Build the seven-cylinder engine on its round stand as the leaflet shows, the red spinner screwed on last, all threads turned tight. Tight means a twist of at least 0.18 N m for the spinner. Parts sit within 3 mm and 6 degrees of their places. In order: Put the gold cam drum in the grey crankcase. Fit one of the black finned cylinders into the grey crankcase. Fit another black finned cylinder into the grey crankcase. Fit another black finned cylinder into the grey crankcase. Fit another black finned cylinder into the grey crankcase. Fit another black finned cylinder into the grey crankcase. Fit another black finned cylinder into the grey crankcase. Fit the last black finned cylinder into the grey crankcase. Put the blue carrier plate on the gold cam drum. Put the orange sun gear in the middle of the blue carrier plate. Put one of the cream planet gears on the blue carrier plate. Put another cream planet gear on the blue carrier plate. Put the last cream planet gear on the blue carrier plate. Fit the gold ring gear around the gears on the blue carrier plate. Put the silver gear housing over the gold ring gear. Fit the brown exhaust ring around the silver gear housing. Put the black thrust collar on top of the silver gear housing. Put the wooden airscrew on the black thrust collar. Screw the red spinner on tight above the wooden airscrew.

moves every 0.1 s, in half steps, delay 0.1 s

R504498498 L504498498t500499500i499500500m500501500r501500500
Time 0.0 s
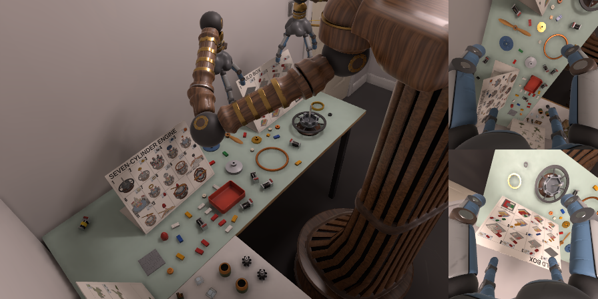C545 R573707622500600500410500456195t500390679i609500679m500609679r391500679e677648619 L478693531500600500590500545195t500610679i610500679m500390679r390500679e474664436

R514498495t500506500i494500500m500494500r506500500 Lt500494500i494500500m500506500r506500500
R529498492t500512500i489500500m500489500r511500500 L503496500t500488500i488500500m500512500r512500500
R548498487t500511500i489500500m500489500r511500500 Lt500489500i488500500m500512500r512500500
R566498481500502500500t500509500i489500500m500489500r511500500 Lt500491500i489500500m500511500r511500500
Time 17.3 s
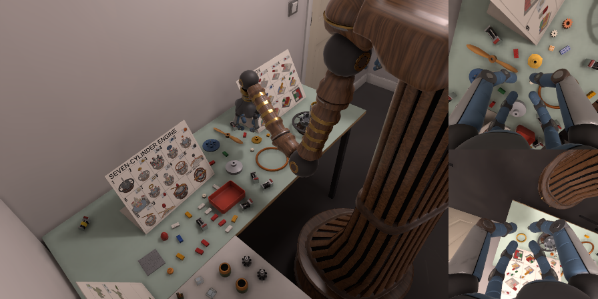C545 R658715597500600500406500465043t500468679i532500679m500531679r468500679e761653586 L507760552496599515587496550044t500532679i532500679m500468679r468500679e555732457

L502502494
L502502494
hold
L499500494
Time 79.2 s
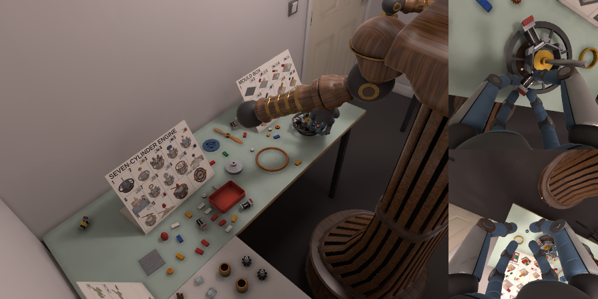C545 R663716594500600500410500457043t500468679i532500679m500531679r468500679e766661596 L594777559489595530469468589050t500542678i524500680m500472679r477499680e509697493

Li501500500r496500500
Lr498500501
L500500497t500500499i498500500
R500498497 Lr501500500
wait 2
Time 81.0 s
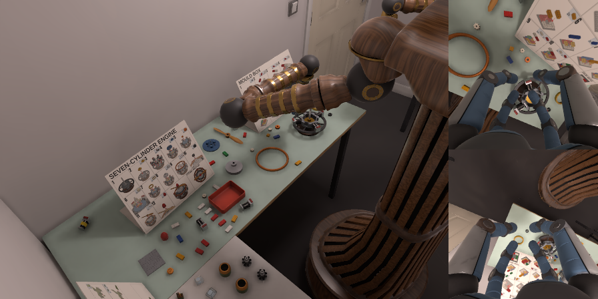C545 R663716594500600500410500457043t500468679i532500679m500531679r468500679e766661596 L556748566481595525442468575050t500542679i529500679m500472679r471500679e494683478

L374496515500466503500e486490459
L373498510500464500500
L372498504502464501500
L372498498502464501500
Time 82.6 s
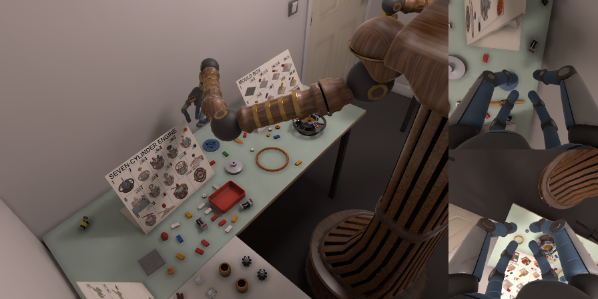C545 R663715594500600500410500457043t500468679i532500679m500531679r468500679e766661596 L444749553469595494407469482050t500542679i529500679m500472679r471500679e488676455

L398544465500476503500e505508529
L414558471500480503500e508514535
L438566479500484503500
L460568486500486503500
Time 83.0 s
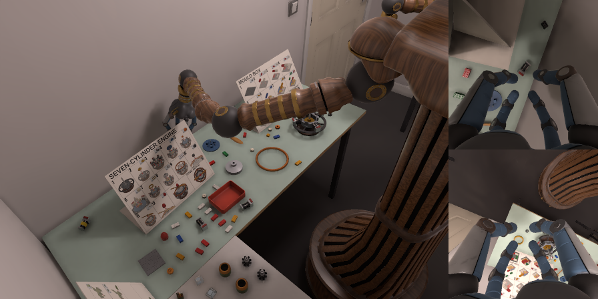C545 R663715594500600500410500457043t500468679i532500679m500531679r468500679e766661596 L422760545471595488411469466050t500542679i529500679m500472679r471500679e489677460

L481562492502490504500
L494554498502494504500
L500538500
L503524500
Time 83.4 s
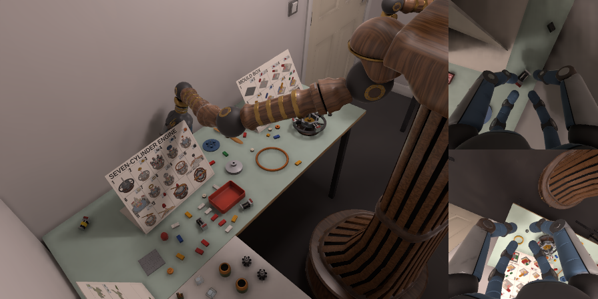C545 R663715594500600500410500457043t500468679i532500679m500531679r468500679e766661596 L417773544472595486414468459050t500542679i529500679m500472679r471500679e491683466

L503512500
L503506500
hold
hold
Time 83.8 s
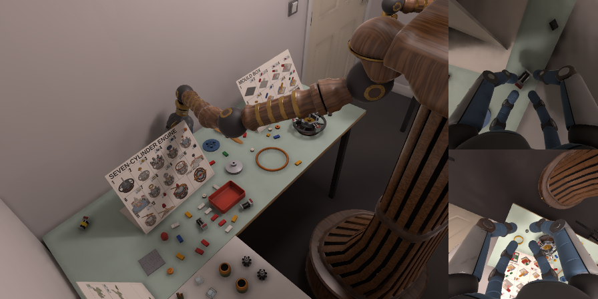C545 R663715594500600500410500457043t500468679i532500679m500531679r468500679e766661596 L418776544471595486414468459050t500542679i529500679m500472679r471500679e493685467

hold
hold
hold
L504496501
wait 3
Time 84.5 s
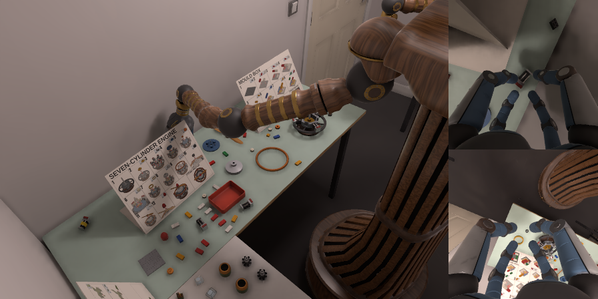C545 R663715594500600500410500457043t500468679i532500679m500531679r468500679e766661596 L418776544471595487414468460050t500542679i529500679m500472679r471500679e493685467

L502506501
L502516504
L503524505
L503526505500502500500
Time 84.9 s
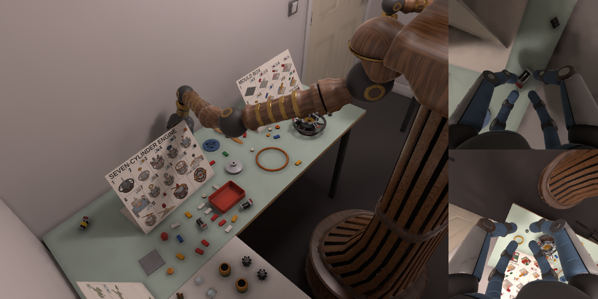C545 R663715594500600500410500457043t500468679i532500679m500531679r468500679e766661596 L418778545471595487414468460050t500542679i529500679m500472679r471500679e493685469

L503528502
L504528498500500500500
L504522498
L501516498
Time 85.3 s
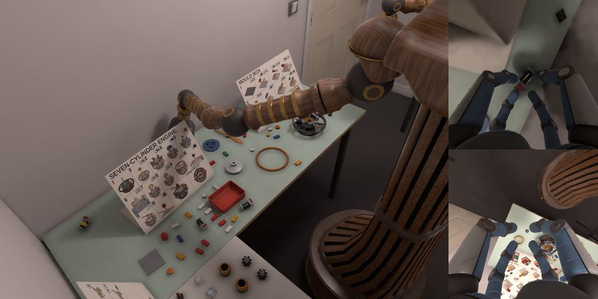C545 R663715594500600500410500457043t500468679i532500679m500531679r468500679e766661596 L418784546471595486414468460050t500542679i529500679m500472679r471500679e495688472

L501512498
L501508498
hold
L503500500
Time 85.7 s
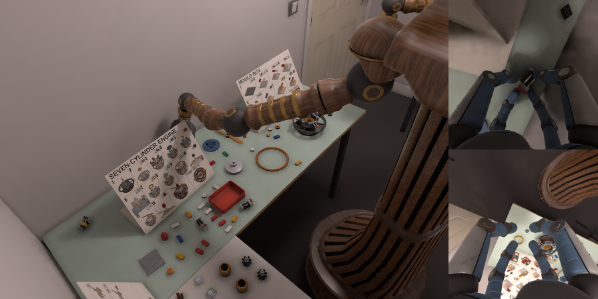C545 R663715594500600500410500457043t500468679i532500679m500531679r468500679e766661596 L418788546471595486414468460050t500542679i529500679m500472679r471500679e496689474

hold
hold
hold
Li494500500r506500500
hold
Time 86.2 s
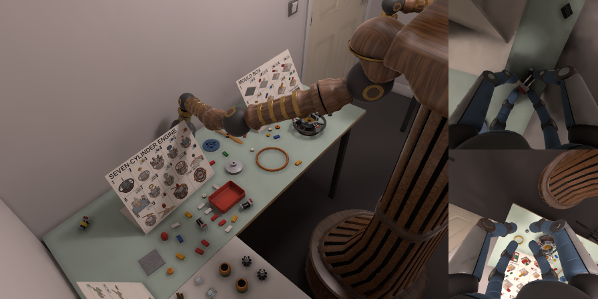C545 R663715594500600500410500457043t500468679i532500679m500531679r468500679e766661596 L418788546471595486414468460050t500542679i529500679m500472679r471500679e496689474

Lt500500499i494500500r506500500
Li494500500r506500500
Li494500500r506500500
Li493500499r507500499
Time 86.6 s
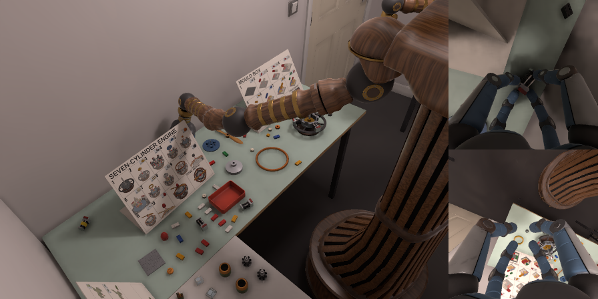C545 R663715594500600500410500457043t500468679i532500679m500531679r468500679e766661596 L418788546471595486414468460050t500542678i522500679m500472679r478500679e496690474

Li492500498r508500498
Lt500500501i491499497r509500497
Li491499497r510500497
hold
Lr509500496
Li490500496
L501498496e500492510
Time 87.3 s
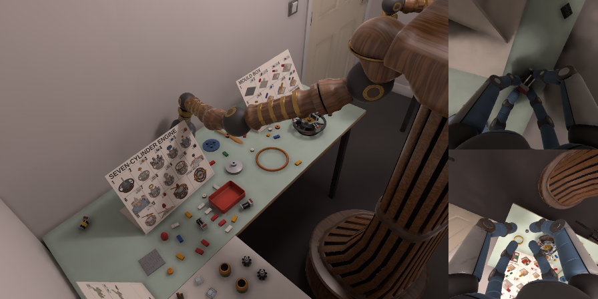C545 R663715594500600500410500457043t500468679i532500679m500531679r468500679e766661596 L418788546471595487414468460050t500542679i521500681m500472679r480500681e496689474

L501488496
L501476498
L501462498
L501448498
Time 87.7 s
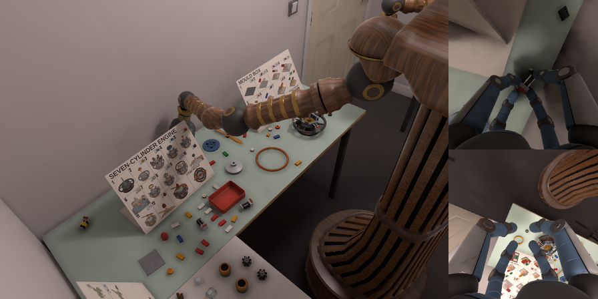C545 R663715594500600500410500457043t500468679i532500679m500531679r468500679e766661596 L418785546471595487414468460050t500542679i521500681m500472679r480500681e495688473

L501430498
L504416498
L516404502500494500500e479462491
L532400508498486499500e482458496
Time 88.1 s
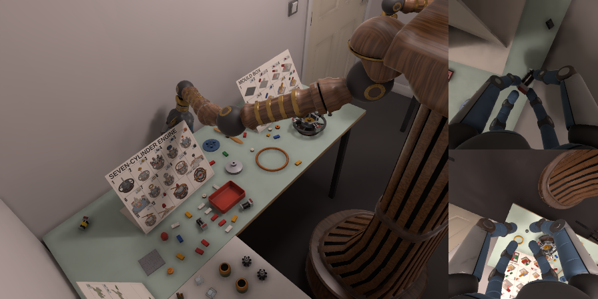C545 R663715594500600500410500457043t500468679i532500679m500531679r468500679e766661596 L419769546471595487414468460050t500542679i521500681m500472679r480500681e492683467

L561408520500480497500e489468504
L587420528500474497500e496482512
L607436533498470499500e501492524
L615450535498466499500e506500538
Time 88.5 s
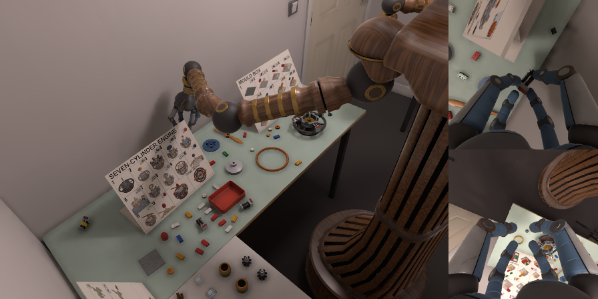C545 R663715594500600500410500457043t500468679i532500679m500531679r468500679e766661596 L433750550473595483422468446050t500542679i521500681m500472679r480500681e489676464

L618462537498464499500e511506547
L620470538497462498500e505482552
L623472538497460498500e495448555
L623472538500458497500e491426559
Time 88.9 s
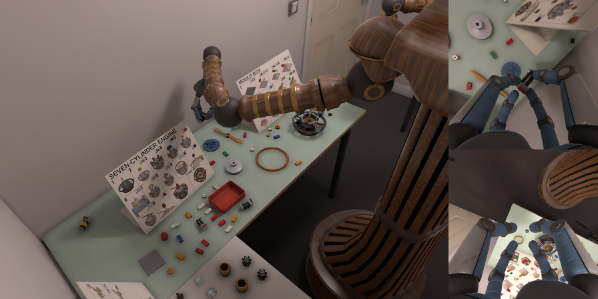C545 R663715594500600500410500457043t500468679i532500679m500531679r468500679e766661596 L459742558478595476440467427050t500542679i521500681m500472679r480500681e490675470

L623472538500456497500e496418563
L621472537498456496500e503416571
L621474537498456496500e510426571
L621474537500454497500e517444569
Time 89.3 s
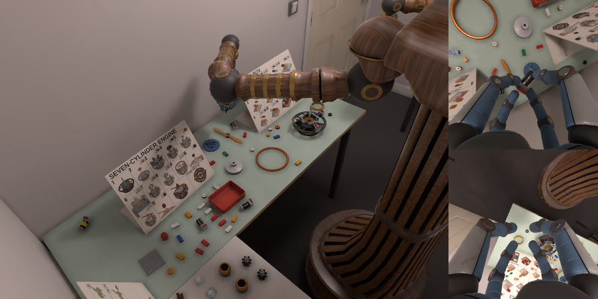C545 R663715594500600500410500457043t500468679i532500679m500531679r468500679e766661596 L486736566487594470466467412050t500542679i521500681m500472679r480500681e488658482

L621476537501452496500e520466562
L621478537501454496500e524490560
L623482538500454497500e529510561
L623486538500454497500e530518556
